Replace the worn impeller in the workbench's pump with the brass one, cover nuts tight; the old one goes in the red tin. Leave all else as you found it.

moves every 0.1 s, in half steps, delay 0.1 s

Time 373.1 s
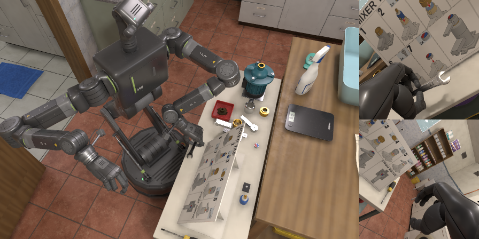C556 R434728332515588455588468466035t515522625i524572626m506572625r490540566l479539560e333711383 L507778402510599496407511536002t517466607i519443609m506456568r490458560l478460554e544707447

L502388502m500500502e502414512
L505386505m500500502r500500501l500500501e499400518
L514392516m500500502r500500501l500500501e501392533
L527402535500502500500l500500501e509388556
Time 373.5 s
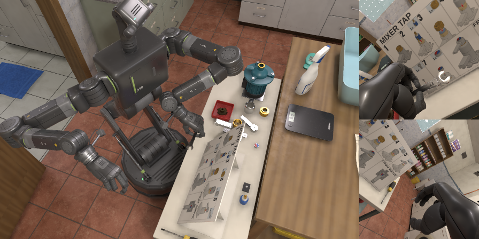C556 R434728332515588455588468466035t515522625i524572626m506572625r490540566l479539560e333711383 L507757403510599496407511536002t517466607i518443609m506457570r490459562l479461556e544692449

L544424556r500500501e518398578
L557446574500504500500m500500501e535424599
L565468585r500500501l501500501e548460609
L569486590502504500500e553490614
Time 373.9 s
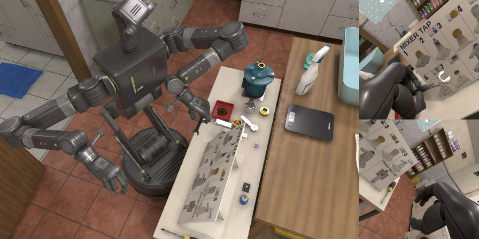C556 R434728332515588455588468466035t515522625i524572626m506572625r490540566l479539560e333711383 L515744414510599495408511538002t517467607i518443609m506457571r490459563l478461557e548673463

L571494590508502503500t501500499e548504619
L571496586519498507500e542508620
L571496586526494514500e535514627
L573496587527494519500t500497499e527526634
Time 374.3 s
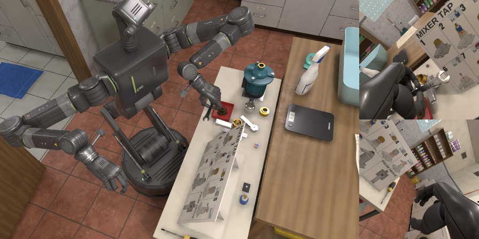C556 R435728332515588455588468466035t515522625i524572626m506572625r490540566l479539560e333711383 L528743431507600502408505539002t518467607i518443609m507457572r490459564l479461558e557672486

L573496587521498522500t500495498i501504498m500500498r500500498l500500498e519536649
L575498589515504523500m500500497r500500497
L573498591504508523500m500500497l500500498
L572496592495512519500t500497498m500500497r500500497l500499498
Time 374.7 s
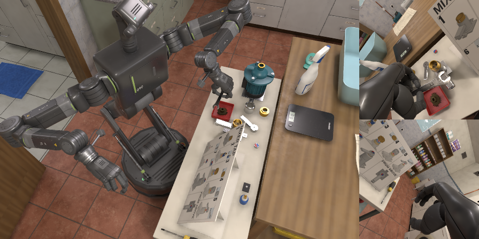C556 R434728332515588455588468466035t515522625i524572626m506572625r490540566l479539560e333711384 L540742448492599515408487538002t517467607i519443609m507457569r490459562l479461556e561679514

L572496594488514514500i500503498r500499498
L572496594483514507500t500498499i500502499m500499500r500499500
L570496594480512499500m500500502r500500501l500500501
L568496594480510489500r500501502
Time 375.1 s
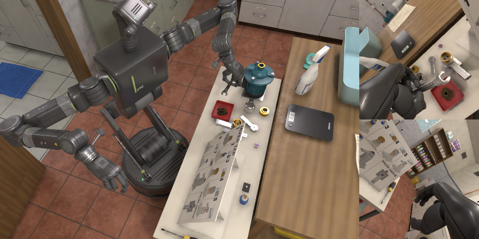C556 R435728332515588455588468466035t515522625i524572626m506572625r490540566l479539560e333711384 L553742465485599507413483547002t517467607i518443609m507456568r490458560l479460555e553697548

L566498592483506481500m500500502l501501502
L566498592486502475500t500499499m500500502r500500502e392598580
L564498591492500472500e400586557
L565496589494498473500m500500502l500500501e406574542
